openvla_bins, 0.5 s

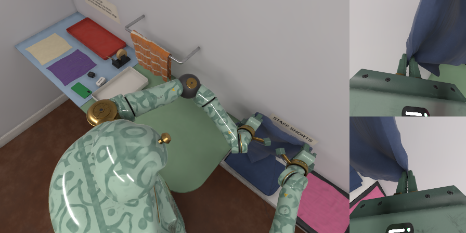R 535 128 855, 61 -47 64, 21 -68 -70, 4. L 373 6 930, 62 -46 64, -20 69 69, 8. Base. Camera 1129, -1 -51 -86

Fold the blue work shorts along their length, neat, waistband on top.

137 128 137 159 153 116 9 135 126 140 158 150 115 10 128 128 128
